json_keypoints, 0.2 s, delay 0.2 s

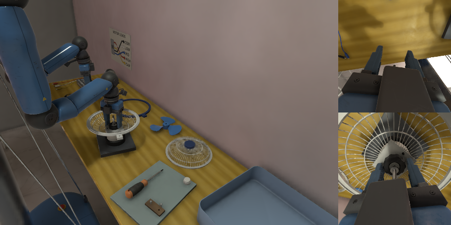R 383 -81 126, 0 0 -100, -58 82 0, 56. L 385 238 217, 8 0 -100, -37 -93 -3, 55. Base. Camera 43 -947 718, 53 68 -50, 80 -59 5
{"right": {"points": [383.0, -81.0, 246.1, 405.0, -112.3, 126.2, 361.2, -50.5, 125.9]}, "left": {"points": [375.6, 237.9, 337.0, 370.9, 203.7, 216.2, 398.8, 273.3, 218.6]}, "base": [0.0, 0.0, 0.000]}

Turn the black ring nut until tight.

{"right": {"points": [383.0, -81.5, 245.4, 412.0, -106.6, 125.6, 354.5, -57.3, 125.3]}, "left": {"points": [375.3, 238.1, 336.9, 370.6, 203.9, 216.1, 398.5, 273.5, 218.5]}, "base": [-0.1, 0.2, 0.000]}
